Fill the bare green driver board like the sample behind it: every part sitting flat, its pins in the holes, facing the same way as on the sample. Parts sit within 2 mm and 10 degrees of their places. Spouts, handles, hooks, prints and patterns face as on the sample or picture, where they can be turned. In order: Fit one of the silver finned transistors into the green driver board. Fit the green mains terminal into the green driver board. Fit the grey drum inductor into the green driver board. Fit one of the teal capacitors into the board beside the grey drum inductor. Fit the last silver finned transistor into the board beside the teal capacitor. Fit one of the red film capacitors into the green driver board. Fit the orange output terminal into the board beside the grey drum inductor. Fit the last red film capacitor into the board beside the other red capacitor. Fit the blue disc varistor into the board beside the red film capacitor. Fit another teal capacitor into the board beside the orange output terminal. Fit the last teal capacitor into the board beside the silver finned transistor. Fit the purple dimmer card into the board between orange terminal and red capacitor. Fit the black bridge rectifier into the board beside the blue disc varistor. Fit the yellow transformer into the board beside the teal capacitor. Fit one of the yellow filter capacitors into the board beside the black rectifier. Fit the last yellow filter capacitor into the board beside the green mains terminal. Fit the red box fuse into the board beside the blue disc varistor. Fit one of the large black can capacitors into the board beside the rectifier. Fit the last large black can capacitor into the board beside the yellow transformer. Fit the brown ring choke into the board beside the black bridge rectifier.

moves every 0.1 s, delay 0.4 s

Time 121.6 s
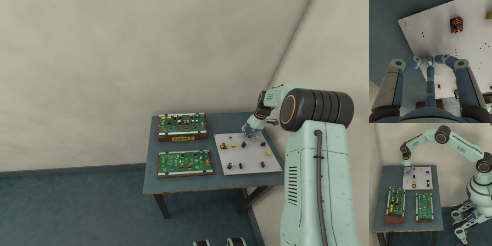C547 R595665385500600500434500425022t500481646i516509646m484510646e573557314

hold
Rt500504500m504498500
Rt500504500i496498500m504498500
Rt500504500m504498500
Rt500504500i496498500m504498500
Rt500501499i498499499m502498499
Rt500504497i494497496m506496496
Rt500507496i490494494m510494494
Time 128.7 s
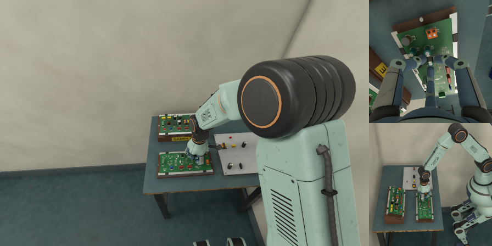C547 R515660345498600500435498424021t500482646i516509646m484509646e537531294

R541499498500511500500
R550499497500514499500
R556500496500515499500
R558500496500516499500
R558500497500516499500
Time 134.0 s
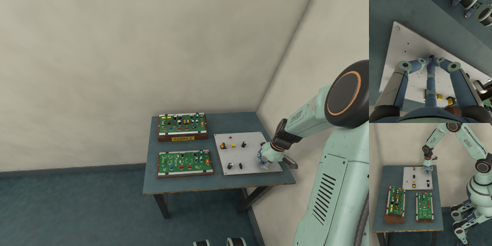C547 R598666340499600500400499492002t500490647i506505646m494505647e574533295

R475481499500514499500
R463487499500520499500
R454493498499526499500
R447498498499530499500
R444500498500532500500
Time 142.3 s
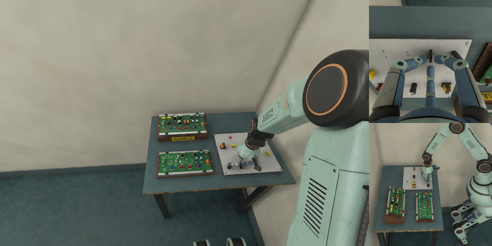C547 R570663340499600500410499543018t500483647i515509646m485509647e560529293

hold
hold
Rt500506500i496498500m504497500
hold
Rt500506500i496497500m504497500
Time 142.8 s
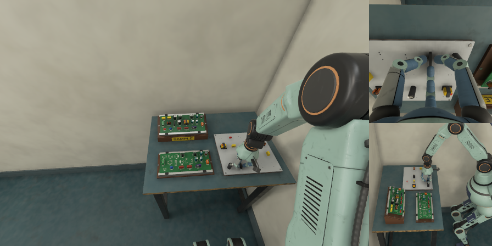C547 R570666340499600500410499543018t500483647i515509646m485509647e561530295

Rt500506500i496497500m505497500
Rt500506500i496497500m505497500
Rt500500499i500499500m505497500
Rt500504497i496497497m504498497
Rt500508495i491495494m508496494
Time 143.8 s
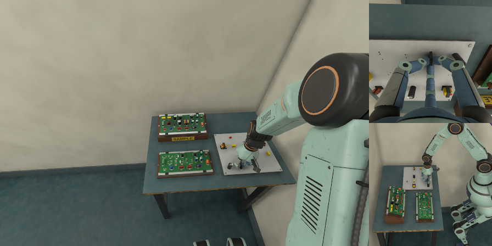C547 R570666340499600500409499542004t500491646i510506646m492505646e561530295

hold
Ri490492494m509495495
R500498500
R500494500
R498487500t500509495i489492493
R495480500
R486477500
R476477501
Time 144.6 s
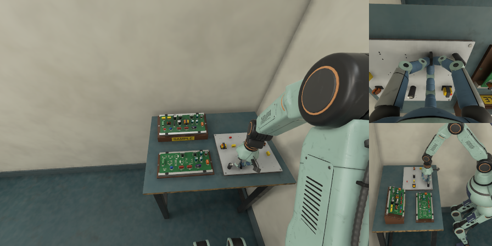C547 R570666340499600500409499542003t500492647i510506646m492505646e561530294

R463483502499500499500
R453491503
R447497504499501500500
R445500503
R443500503499500501500
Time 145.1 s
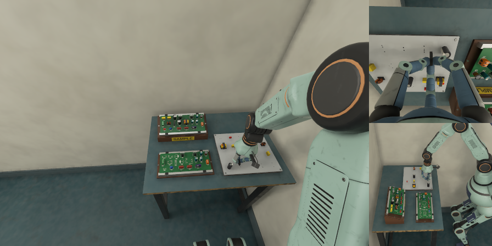C547 R564655341499600500409499542003t500492646i509506646m492505646e557524287

R442500503
R442500503499500501500
R444501503
R444500503499500501500
R445501503499500501500
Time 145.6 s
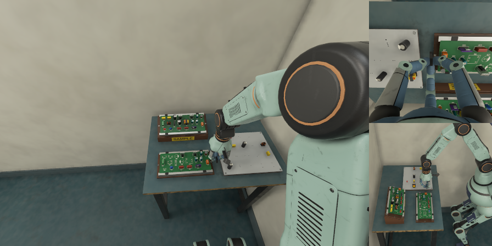C547 R535653342500600498410501543003t500492646i509506646m492505646e546525287

R450504503t501508496i489491493
R459508503499500501500
R471512502
R482514501
R491511500
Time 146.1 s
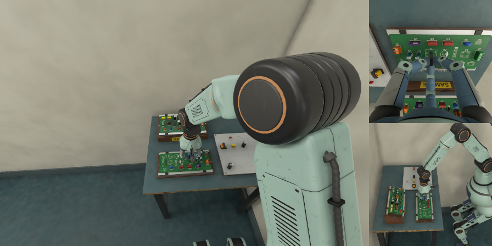C547 R504653344500600496410502543003t500492646i509506646m492505646e532530291

R497506500
hold
hold
hold
hold
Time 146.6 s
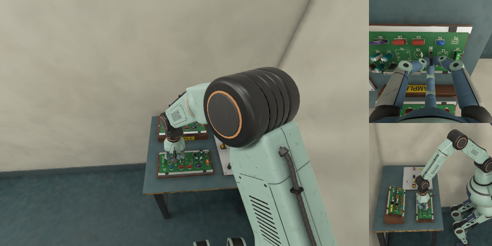C547 R489659344500600495410502543003t500492646i510506646m492505646e524536295

hold
hold
Rt501509496i489490492m508495496
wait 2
R501501500499501500500
R501503501498501501500
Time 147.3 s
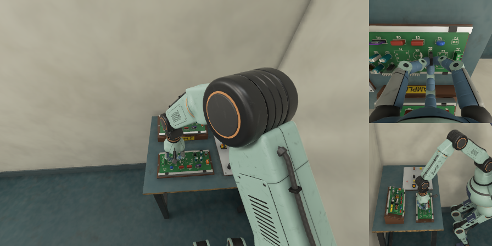C547 R489659344499600495410502543003t500492646i510506646m492505646e524536295

R501503501498500501500
R501503501498500500500
R500503501
R500504501
R500504501
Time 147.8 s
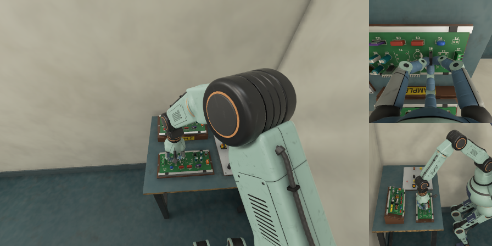C547 R490660345499600493410502544003t500491647i510505646m492504646e524537296

R500503500
R500502500t501509495m507496496
hold
R500501500
hold
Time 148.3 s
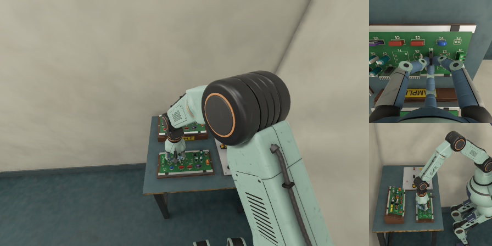C547 R490662345499600492410502544003t500491647i510505646m492504646e524539297

hold
Rt501504498i495495497m503498498
Rt500501500i499500500m501500500
Rt500498500i502501500m498501500
Rt500496500i503502500m496502500
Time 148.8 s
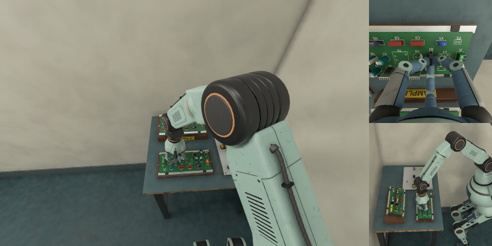C547 R490662345499600492410502544003t500492647i510505646m492504646e524539297

Rt500488500i509505500m490505500
Rt500483499i514508499m487508500
Rt500488499i509505500m489506500
hold
R500500500t500499500
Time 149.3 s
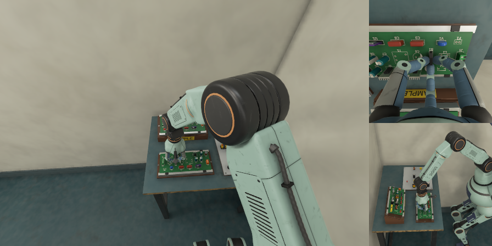C547 R490662345499600492410502544009t500488647i512507646m490506646e524539297

hold
R500499500
R500497500
R501491500
R501484500
R506481502
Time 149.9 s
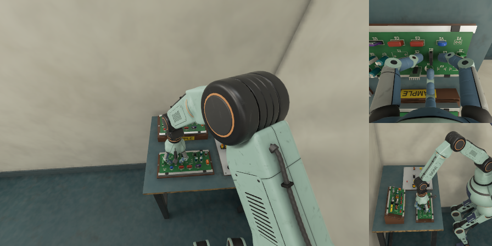C547 R490662345499600492410502544036t500474646i522513646m478513646e524539297

R514483505
R526489509501500500500
R537495513
R547499515501500500500
R552500518502500500500
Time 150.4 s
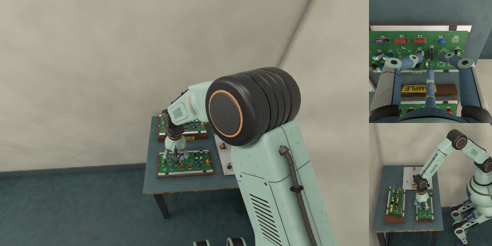C547 R491656345499600492410502544036t500474646i522513646m478513646e526536295

R554500519502500499500
R555500518502499499500
R555500519502499499500
R555500519502500499500
R551503517502500499500
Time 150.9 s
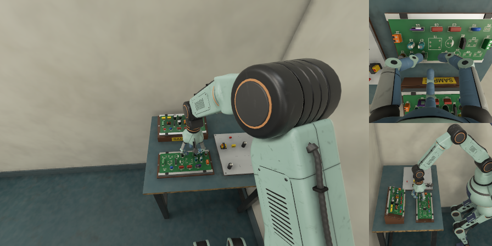C547 R512653353498600495410500544036t500474646i522513646m478513646e536533295

R546506515502500499500
R536509512
R524513509501500499500
R513513505
R505509501
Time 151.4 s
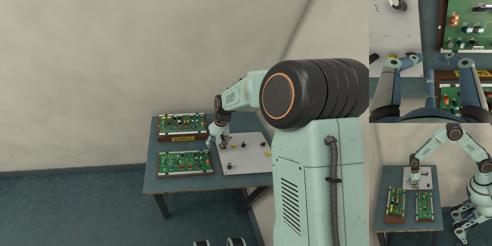C547 R542654363499600498410500543036t500474646i522513646m478513646e548534299

R501504500
hold
hold
hold
hold
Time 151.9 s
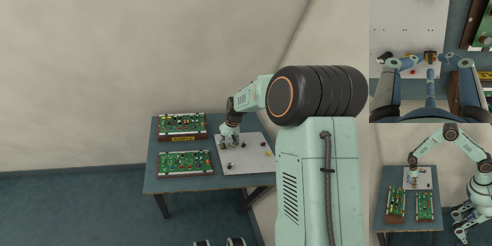C547 R554660367499600499410500543036t500474646i522513646m478513646e553538303

hold
R500503500
R500505500
R500508500
R500510500
R500509500
R500506501
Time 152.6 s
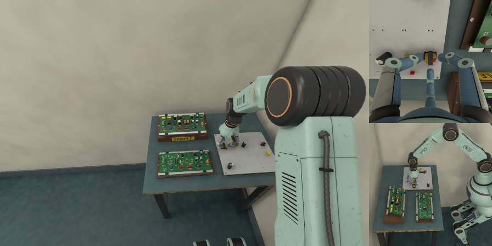C547 R554661367500600499410500543036t500474646i522513646m478513646e553539303

hold
hold
hold
Rt500504500i496498500m504498500
hold
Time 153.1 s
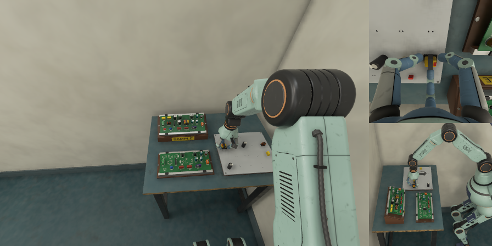C547 R554665367500600499410500543036t500474646i522513646m478513646e553541305

Rt500504500i496498500
Rt500504500i496497500m504498500
Rt500499500i500499500m504498500
Rt500502499i497498498m503498499
Rt500506497i492496496m507496496
Rt500508497i489495495m508495496
Rt500506498i492496497m506497497
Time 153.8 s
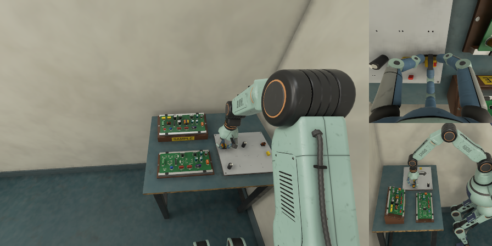C547 R554665367500600499410500543028t500478647i519511647m481511647e553541306

hold
Ri493495497
hold
R500499500
R500497500
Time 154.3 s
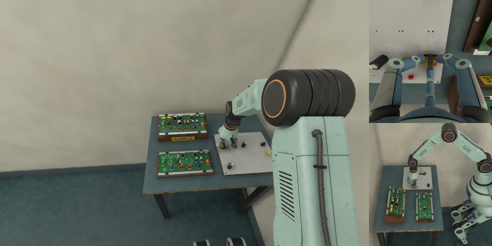C547 R554665367500600499410500543026t500478646i518511646m482510646e553541306

R499490499
R497482498
R491475495
R481472491
R469476485
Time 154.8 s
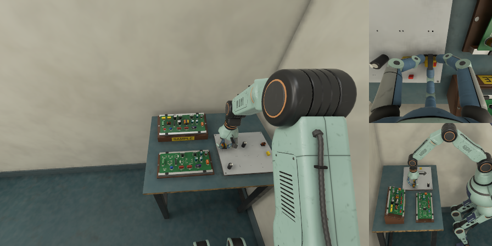C547 R554664367500600499410500543026t500478646i518511646m482510646e553541305

R459484480
R451491477t500506498i492494497m507496497
R448497475t500507497i491494496m508495496
R448500475499501501500t500508497i491493496m509495496
R449501475i490493495
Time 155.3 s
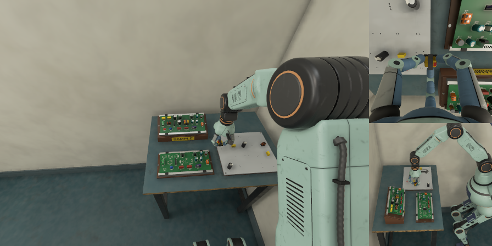C547 R544651362500600500410500543026t500478646i518511646m482510646e550532297

R456503479499500500500
R465509483
R477514489t500507498i492494496m507496497
R487518494t500506498i493495497m506496497
R495516497m505497498
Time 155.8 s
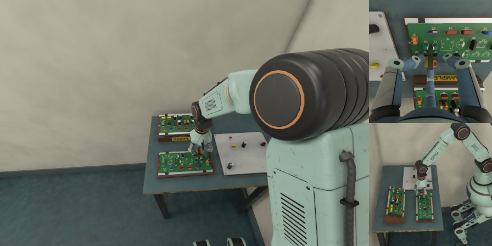C547 R516650348500600499410500544026t500478646i518511646m483510646e539528290

R499509500
R500504500
hold
hold
hold
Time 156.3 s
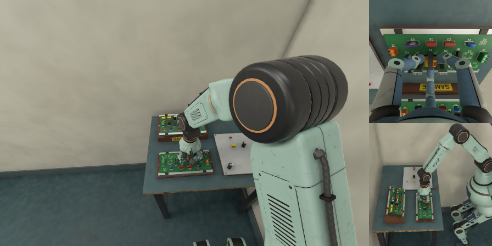C547 R507657344500600498410501544026t500478646i518511646m482510646e533531292

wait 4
R500501500499499499500
R500502501
R500503501499500499500
R500503501499500499500
R499503501
R500503502
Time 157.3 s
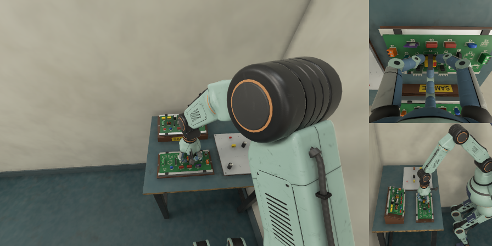C547 R507658344501600498410502543026t500478646i518511646m482510646e533531293

R500503501
R500503500
R500502499
R500501500
R500501500
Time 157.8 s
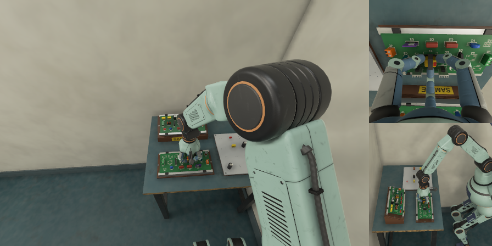C547 R507660345502600496410503543026t500478646i518511646m482510646e532533294

hold
hold
Rt500505498i494495498
Rt500502499i498498499m502499499
Rt500499500i501501500m499501500
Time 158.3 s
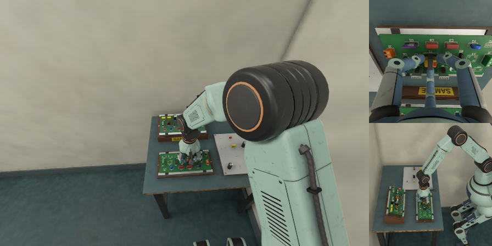C547 R506661345502600497410503543026t500478646i518511646m482510646e532533295

Rt500497500i503502500m497502500
Rt500496500i504502500m496502500
hold
Ri502501500m497502500
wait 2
R500498500
R500495500
R502488500
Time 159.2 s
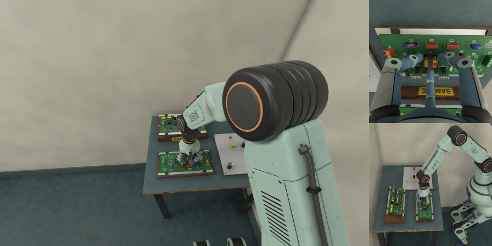C547 R507661345502600497410503543037t500473647i523513647m477513646e532533295

R505483501
R514484502
R524487503
R536493504
R546498505501500500500
R553500506
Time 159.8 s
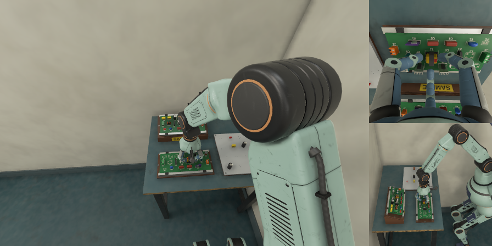C547 R508656345502600497410503543037t500473647i523513647m477513646e533531292

R556499507
R556500507
R557500507
R557500507501500500500
R556500507
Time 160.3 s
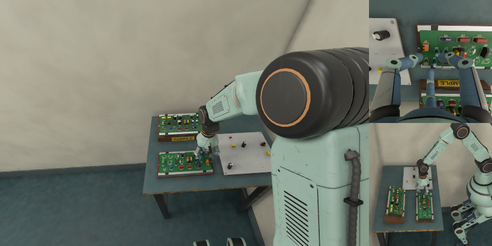C547 R529653347501600498410502543037t500473647i523513647m477513646e543527290

R556501506
R556501506
R556500507501500500500
R557500507
R557501507
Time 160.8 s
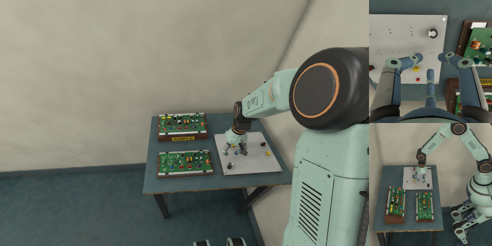C547 R560653351500600499410501543037t500473647i523513647m477513646e555527292

R554503506
R548509506501501500500
R541514505
R529518503
R517518502
